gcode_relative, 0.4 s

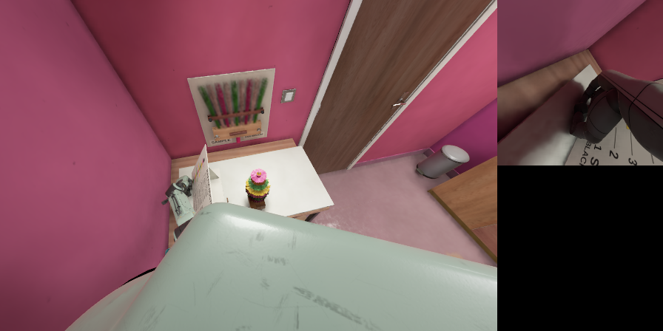R 545 -453 15, -18 -14 -97, 63 -77 0, 10, tips 23 34 128, 24 75 130, 8 52 84, -14 49 75. Base. Head -76 55. Camera 48 -70 997, 14 -56 -82, -97 -24 0

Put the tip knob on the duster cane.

G91 G1 X-1.9 Y0.9 Z43.4 A0.0 B0.0 C1.7 S8.1
M100 (thumb) -0.8 -1.3 1.4
M100 (index) -0.2 2.4 1.8
M100 (middle) 0.0 0.9 -2.3
M100 (ring) 0.0 1.0 -2.3
